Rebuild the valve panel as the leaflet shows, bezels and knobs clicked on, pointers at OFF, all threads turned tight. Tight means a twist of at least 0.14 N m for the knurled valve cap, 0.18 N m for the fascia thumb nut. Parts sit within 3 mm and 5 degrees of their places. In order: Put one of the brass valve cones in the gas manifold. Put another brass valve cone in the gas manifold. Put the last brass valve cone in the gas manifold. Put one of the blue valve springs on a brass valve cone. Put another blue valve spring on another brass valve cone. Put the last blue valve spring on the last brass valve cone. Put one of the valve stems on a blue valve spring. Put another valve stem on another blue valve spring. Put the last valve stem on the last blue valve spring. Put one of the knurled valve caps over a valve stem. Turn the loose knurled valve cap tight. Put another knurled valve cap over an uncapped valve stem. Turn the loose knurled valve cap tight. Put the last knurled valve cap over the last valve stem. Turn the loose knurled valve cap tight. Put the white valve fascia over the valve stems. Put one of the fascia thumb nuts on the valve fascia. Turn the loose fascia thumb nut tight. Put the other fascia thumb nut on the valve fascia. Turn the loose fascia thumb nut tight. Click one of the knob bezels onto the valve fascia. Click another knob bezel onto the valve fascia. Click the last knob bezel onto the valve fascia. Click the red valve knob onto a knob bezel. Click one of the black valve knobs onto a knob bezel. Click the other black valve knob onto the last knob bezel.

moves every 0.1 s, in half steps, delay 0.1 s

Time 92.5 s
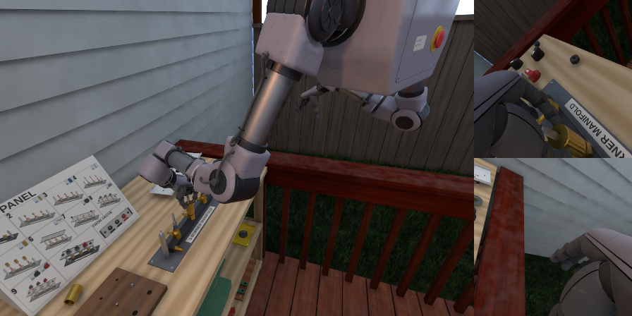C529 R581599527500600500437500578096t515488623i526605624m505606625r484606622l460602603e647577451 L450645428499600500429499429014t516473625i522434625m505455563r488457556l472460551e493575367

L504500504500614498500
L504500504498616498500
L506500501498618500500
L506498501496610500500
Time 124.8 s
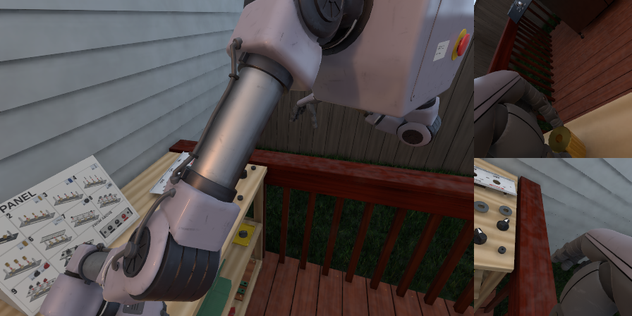C529 R570599499500600500437500578096t515488623i526605624m505606625r484606622l460602603e636577423 L446656328506596529400505503016t515478625i522437626m505456569r489459561l473462556e478561300

L498488500i500503499m500500501l500500501
L500492500
Lt500497499m500500501r500500501
hold
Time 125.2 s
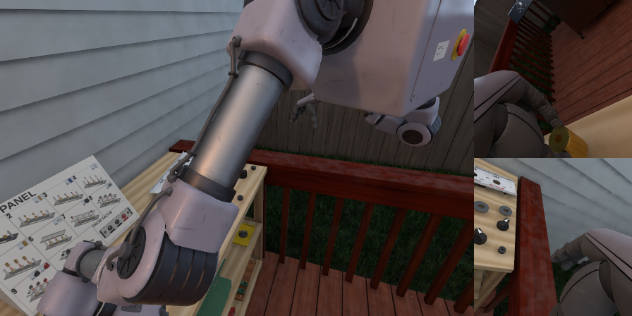C529 R570599499500600500437500578096t515488623i526605624m505606625r484606622l460602603e636577423 L446654328506596529400505503016t515478625i522437626m505456571r489459563l473462557e478559298

hold
hold
L500486504498484500500t501493499i500506498
L501472510498466500500t501488498i499510497m500500497r500500498l500499498
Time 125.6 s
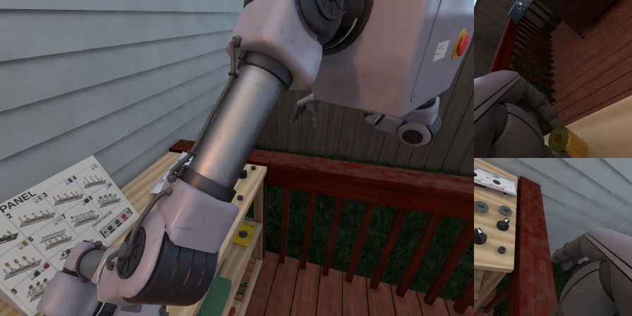C529 R570599499500600500437500578096t515488623i526605624m505606625r484606622l460602603e636577423 L446654328506596529400505503016t515478624i522437626m505456571r489459563l473462557e478559298

L500470518496448500500t501487497i499512496r500500497
L499476530496438500500t501487497m500500497l500500498
L498480538496432498500t502488498i499512496m500500497r500500497l500499498
L498480538496432498500m500500497l500499498
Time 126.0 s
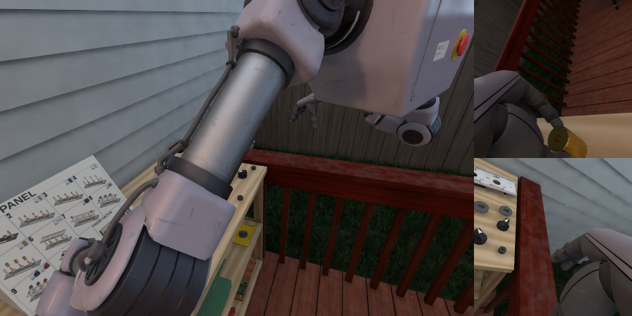C529 R570599499500600500437500578096t515488623i526605624m505606625r484606622l460602603e637577423 L445649333495597526406504466014t514476624i522438626m505456568r489459560l473461554e477551289

L498480538498432498500m500500497r500499497l500499498
L498482538498432498500
L498482538498432496500t503488497m500499498r500499498l500499498
L499482540498430496500
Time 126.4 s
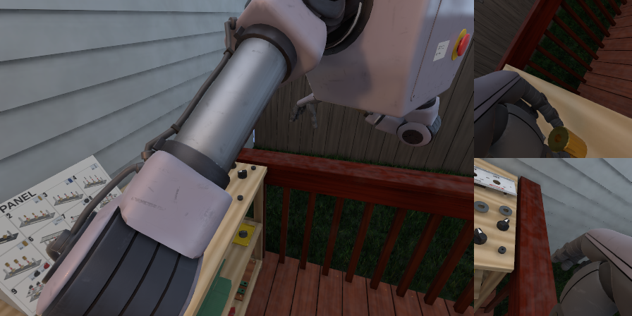C529 R570599499500600500437500578096t515488623i526605624m505606625r484606622l460602603e637577423 L444645340486597518432504427014t514476624i522438626m505456564r488458557l472460552e477542281

L498482538498432496500
L496482539498432498500
L496482539498434498500
L498482538500438498500
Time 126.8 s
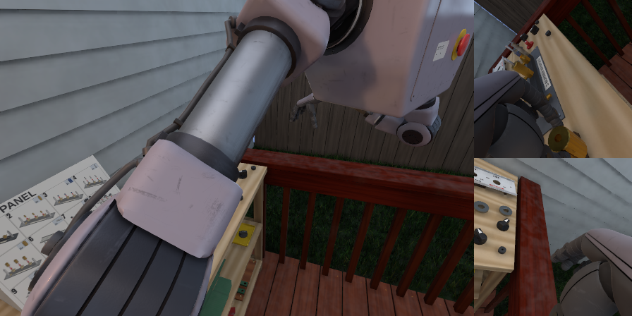C529 R570599499500600500437500578096t515488623i526605624m505606625r484606622l460602603e636577423 L444641348482598506480502402015t515476624i522438626m505455563r488458556l472459551e483539276

L496480539502436498500
L495480541502434498500
L497480543502432498500
L495482541500430498500
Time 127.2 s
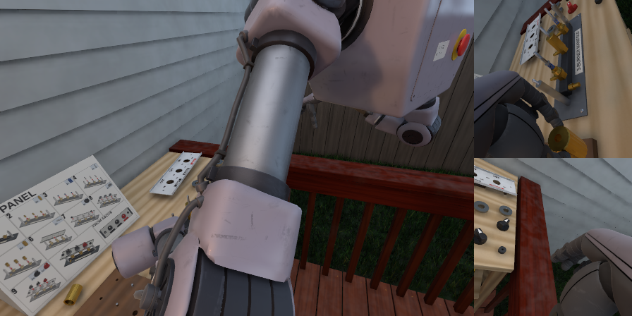C529 R570599499500600500437500578096t515488623i526605624m505606625r484606622l460602603e636577423 L443637356485599499524502403015t515476624i522438626m505455563r488458556l472459551e499551277

L495480541502430498500
L494480539502432498500
L494482539502432498500
L492482539502432498500
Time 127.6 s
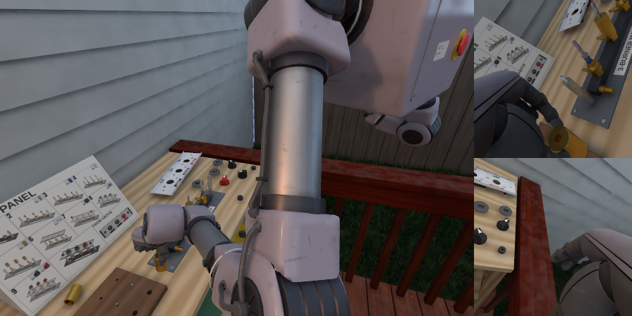C529 R570599499500600500437500578096t515488623i526605624m505606625r484606622l460602603e636577423 L442634364490599493567502426015t515476624i522438626m505455563r488458556l472459551e513565288

L494482539502432498500
L494480537502432498500
L494480539504432498500
L494482537504434500500
